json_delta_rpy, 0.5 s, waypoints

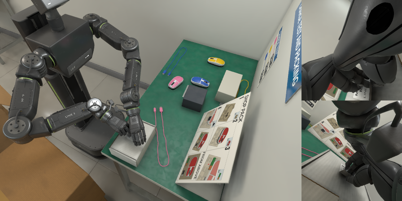R 565 -210 887, 46 -1 -89, 89 -6 46, 0, tips 12 33 104, 19 44 103, 5 47 105, -9 36 47, -18 35 43. L 619 -222 892, 32 -22 -92, -56 75 -36, 42, tips 12 -13 105, 18 -67 105, 3 -67 105, -10 -68 102, -23 -70 92. Base. Camera 870 -537 1676, -30 55 -78, 88 48 -1

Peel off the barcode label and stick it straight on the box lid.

{"right": {"position": {"x": 0.9, "y": 0.4, "z": 2.4}, "rotation": {"roll": -0.1, "pitch": 0.3, "yaw": 0.0}, "grip": 0.38, "thumb": {"thumb_x": -0.1, "thumb_y": -15.0, "thumb_z": 0.5}, "index": {"index_x": 1.2, "index_y": 22.2, "index_z": 1.8}, "middle": {"middle_x": 0.0, "middle_y": 8.3, "middle_z": 0.0}, "ring": {"ring_x": 0.0, "ring_y": -1.3, "ring_z": 5.2}, "little": {"little_x": 0.0, "little_y": -1.3, "little_z": 4.1}}, "left": {"position": {"x": 0.7, "y": -2.0, "z": -5.1}, "rotation": {"roll": -0.1, "pitch": -0.8, "yaw": 0.3}, "grip": 0.59, "thumb": {"thumb_x": 4.1, "thumb_y": 6.1, "thumb_z": 0.0}, "index": {"index_x": 0.3, "index_y": 0.5, "index_z": 0.0}, "ring": {"ring_x": 0.0, "ring_y": -0.1, "ring_z": 0.0}, "little": {"little_x": 0.1, "little_y": 0.1, "little_z": 0.0}}}
